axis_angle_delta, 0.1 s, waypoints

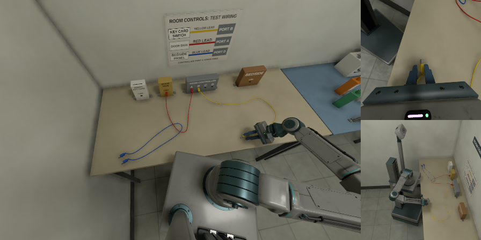R 365 -160 843, 2 57 -82, 70 58 42, 17. Base. Head 11 60. Camera -12 163 1569, 49 10 -87, 19 -98 0

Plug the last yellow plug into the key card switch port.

position: 0.3 0.2 -0.5; rotation: -0.36 0.10 0.93 0.7; gripper: 1.7
head: -0.4 -0.5
